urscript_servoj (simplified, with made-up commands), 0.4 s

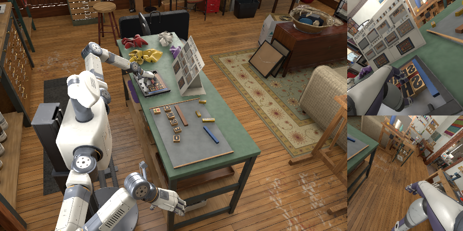R joints 85 95 -54 129 -92 83 -144, 403 -381 270, 0 0 -100, 100 0 0, 96, tips 15 -12 123, 21 106 124, 4 106 125, -13 107 122, -28 104 102. L joints 39 113 -82 92 -27 9 134, 344 702 32, 12 1 -99, -93 -34 -12, 38, tips 14 -19 125, 24 -72 126, 7 -73 126, -10 -43 56, -22 -42 51. Torso joints 660. Base. Camera 363 -862 1249, 7 71 -70, 100 -7 3
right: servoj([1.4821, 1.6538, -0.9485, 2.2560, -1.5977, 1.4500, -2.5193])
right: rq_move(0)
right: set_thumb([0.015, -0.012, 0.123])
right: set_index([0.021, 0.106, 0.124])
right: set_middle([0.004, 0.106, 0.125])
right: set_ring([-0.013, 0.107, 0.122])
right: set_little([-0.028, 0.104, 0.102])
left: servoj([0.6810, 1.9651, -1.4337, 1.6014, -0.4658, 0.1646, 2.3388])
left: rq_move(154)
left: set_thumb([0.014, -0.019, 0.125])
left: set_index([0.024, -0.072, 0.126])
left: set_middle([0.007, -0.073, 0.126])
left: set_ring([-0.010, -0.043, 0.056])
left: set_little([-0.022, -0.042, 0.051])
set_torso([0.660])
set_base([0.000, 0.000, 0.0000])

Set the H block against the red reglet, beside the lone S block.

right: servoj([1.4808, 1.6525, -0.9496, 2.2541, -1.5991, 1.4491, -2.5199])
left: servoj([1.0314, 1.9865, -1.6868, 1.6401, -0.4320, 0.1051, 2.1795])
left: rq_move(129)
left: set_thumb([0.014, -0.015, 0.125])
left: set_index([0.024, -0.077, 0.126])
left: set_middle([0.007, -0.077, 0.126])
left: set_ring([-0.010, -0.041, 0.056])
left: set_little([-0.022, -0.042, 0.050])
